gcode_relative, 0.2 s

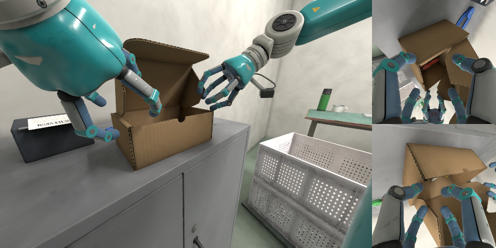R 370 -322 1020, 50 57 -65, 28 60 75, 44, tips 0 -33 125, 24 0 123, 0 25 123, -25 0 123. L 361 -114 1021, 54 -53 -65, 77 62 14, 78, tips 0 46 123, 46 0 123, 0 -46 123, -45 0 123. Base. Head -40 17. Camera 148 -60 1051, 73 -62 -30, -65 -76 0

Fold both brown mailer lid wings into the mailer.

T1 G91 G1 X-11.3 Y-3.5 Z4.5 A0.1 B4.6 C0.0 S39.6
T1 M100 (thumb) 0.0 4.9 -1.4
T2 G91 G1 X-11.7 Y3.1 Z4.3 A-0.4 B4.4 C0.1 S78.7
